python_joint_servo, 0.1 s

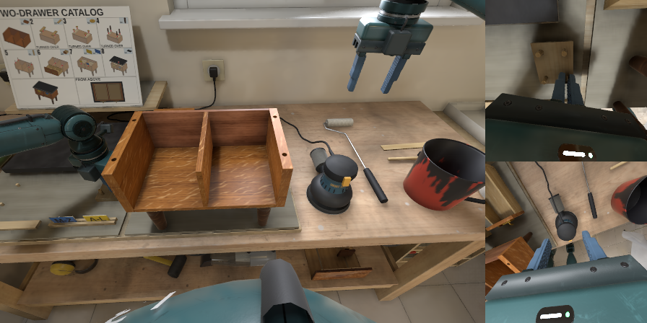R joints 103 22 -87 51 94 -103 30, 599 -194 313, 0 0 -100, 1 -100 0, 60. L joints 77 70 -94 96 83 -74 22, 438 401 63, 0 0 -100, -8 -100 0, 7. Torso joints 490. Base. Head 8 45. Camera 110 11 540, 70 10 -71, 14 -99 0
right.servo_j([1.790, 0.377, -1.514, 0.894, 1.648, -1.806, 0.521])
right.gripper.move(0.060)
left.servo_j([1.335, 1.222, -1.635, 1.672, 1.457, -1.295, 0.385])
left.gripper.move(0.007)
torso.move(0.490)
base.move(0.000, 0.000, 0.000)
head.move(0.138, 0.787)

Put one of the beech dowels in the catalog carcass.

right.servo_j([1.790, 0.378, -1.514, 0.896, 1.648, -1.806, 0.522])
left.servo_j([1.358, 1.234, -1.618, 1.690, 1.468, -1.331, 0.386])
left.gripper.move(0.000)
head.move(0.141, 0.787)
